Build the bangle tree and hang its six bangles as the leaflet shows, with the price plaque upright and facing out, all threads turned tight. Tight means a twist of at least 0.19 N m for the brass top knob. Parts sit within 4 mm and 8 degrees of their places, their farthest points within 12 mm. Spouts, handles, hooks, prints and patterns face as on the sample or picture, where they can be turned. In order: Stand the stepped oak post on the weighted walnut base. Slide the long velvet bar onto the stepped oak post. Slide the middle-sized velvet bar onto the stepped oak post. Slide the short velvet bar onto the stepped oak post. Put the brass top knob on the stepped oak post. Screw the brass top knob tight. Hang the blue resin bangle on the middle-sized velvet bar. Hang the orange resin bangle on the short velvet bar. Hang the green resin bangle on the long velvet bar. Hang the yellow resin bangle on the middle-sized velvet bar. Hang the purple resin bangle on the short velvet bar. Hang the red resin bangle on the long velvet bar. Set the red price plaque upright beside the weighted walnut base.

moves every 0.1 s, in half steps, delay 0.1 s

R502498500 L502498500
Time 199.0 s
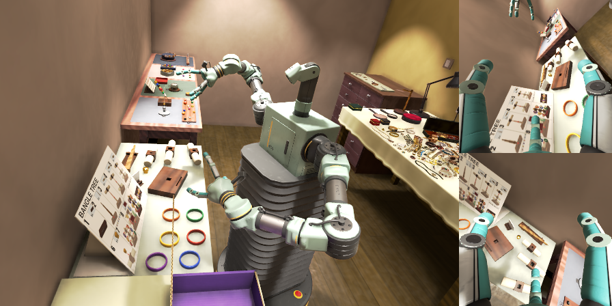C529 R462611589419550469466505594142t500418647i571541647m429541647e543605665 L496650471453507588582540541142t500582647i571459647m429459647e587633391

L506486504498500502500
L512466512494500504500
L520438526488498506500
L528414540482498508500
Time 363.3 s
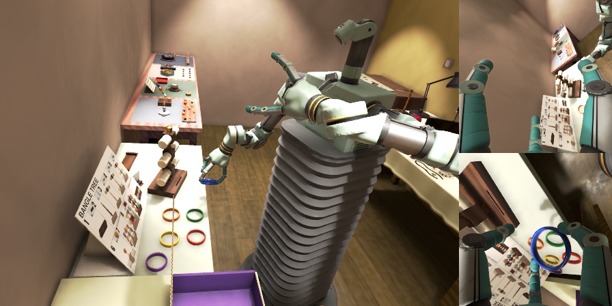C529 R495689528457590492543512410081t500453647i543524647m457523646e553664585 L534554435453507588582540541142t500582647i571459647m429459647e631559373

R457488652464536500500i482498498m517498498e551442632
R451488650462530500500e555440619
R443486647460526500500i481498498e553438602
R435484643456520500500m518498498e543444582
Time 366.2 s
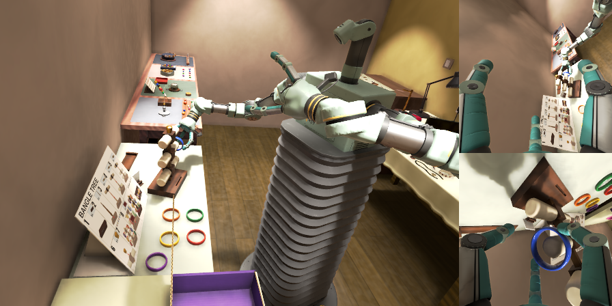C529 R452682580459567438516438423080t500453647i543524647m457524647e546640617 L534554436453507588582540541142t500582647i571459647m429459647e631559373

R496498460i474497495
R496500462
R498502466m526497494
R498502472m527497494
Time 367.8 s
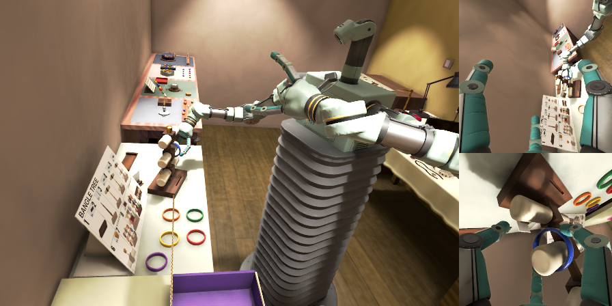C529 R450685570459567438516438423090t500444647i543529647m457529646e544644612 L534554436453507588582540541142t500582647i571459647m429459647e631559373

Ri490500499m510500499
Ri491500500m509500500
Ri492500500m508500500
Ri493500500m507500500
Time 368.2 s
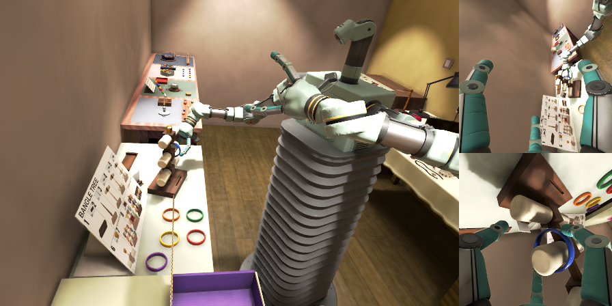C529 R450685570459567438516438423093t500442647i544530647m457530647e544644612 L534554436453507588582540541142t500582647i571459647m429459647e631559373

Ri494500500m506500500
Ri495499500m505500500
Ri496499500m504500500
Ri497499500m503499500
Ri498499500m502499500
Ri499499500m500499500
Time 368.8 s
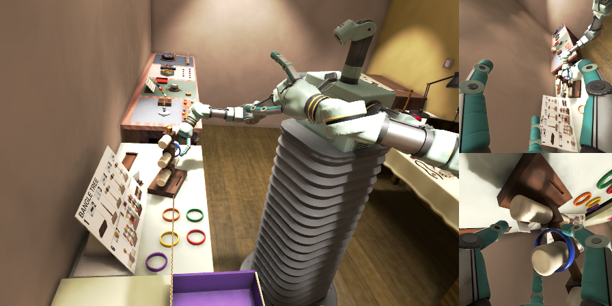C529 R450685570459567438516438423094t500442647i544531647m456531647e544644612 L534554436453507588582540541142t500582647i571459647m429459647e631559373

Ri500499500m499499500
Ri501499500m498499500
Ri502498500m498498500
Ri503499500m497498500
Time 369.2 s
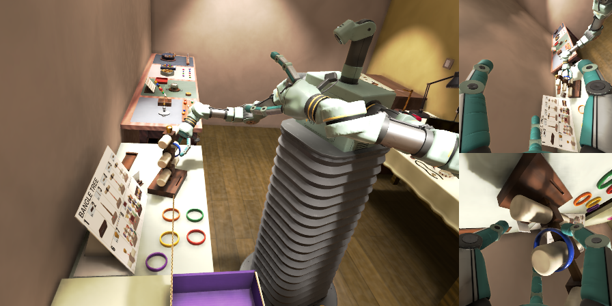C529 R450685571459567438516438423094t500442647i545529647m455530647e544644612 L534554436453507588582540541142t500582647i571459647m429459647e631559373

Ri504500500m496500500
Ri504501500
hold
hold
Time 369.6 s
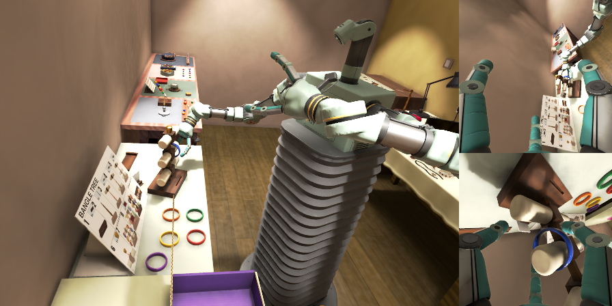C529 R450685570459567438516438423097t500442647i549529647m451529647e544644612 L534554436453507588582540541142t500582647i571459647m429459647e631559373

Rt500498500i503501500m497501500
hold
Rt500498500m498501500
hold
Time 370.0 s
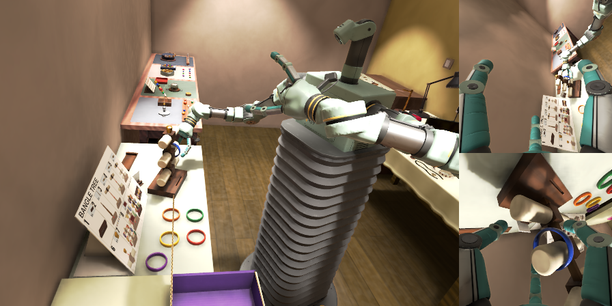C529 R450685571459567438516438423103t500440647i552530647m448530647e544644612 L534554436453507588582540541142t500582647i571459647m429459647e631559373

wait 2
R508488510
R514478520
R522466530
R528458536
R536452544
